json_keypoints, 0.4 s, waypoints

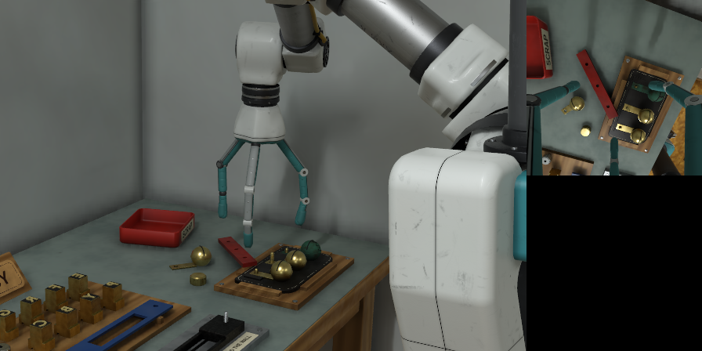R 578 -410 75, 2 -3 -100, -100 7 -3, 137, tips 0 -74 200, 64 38 200, -65 38 200. Base. Camera -209 690 534, 56 -79 -27, -81 -58 3
{"arm": {"points": [574.8, -406.1, 195.0, 655.7, -415.1, 77.1, 499.5, -404.2, 73.1], "thumb": [0.0, -74.4, 199.8], "index": [64.2, 37.5, 199.7], "middle": [-65.1, 37.7, 200.0]}, "base": [0.0, 0.0, 0.000]}

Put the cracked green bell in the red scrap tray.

{"arm": {"points": [517.0, -425.4, 192.4, 605.0, -425.4, 90.1, 485.0, -423.3, 61.4], "thumb": [0.0, -56.1, 199.8], "index": [47.9, 27.7, 199.7], "middle": [-50.5, 29.5, 199.9]}, "base": [-0.1, 0.0, 0.000]}
